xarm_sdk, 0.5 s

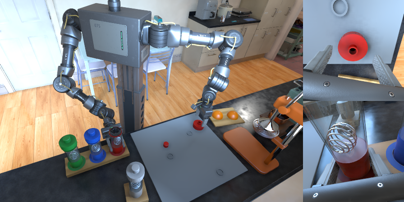R 479 198 42, 66 67 -34, 71 -70 0, 56. L 130 585 71, 0 0 -100, -85 -52 1, 82. Base. Camera 945 514 835, -73 -22 -65, -34 94 5
right.set_servo_cartesian([478.8, 197.9, 41.7, 179.4, -70.1, 46.1])
right.set_gripper_position(432)
left.set_servo_cartesian([130.4, 584.7, 71.0, 179.7, 0.0, -58.5])
left.set_gripper_position(637)
base.move(0.0, 0.0, 0.0)

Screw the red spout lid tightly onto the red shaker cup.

right.set_servo_cartesian([479.1, 198.2, 41.0, 178.7, -70.1, 46.7])
right.set_gripper_position(356)
left.set_servo_cartesian([132.2, 585.6, 45.3, 179.7, -0.1, -58.3])
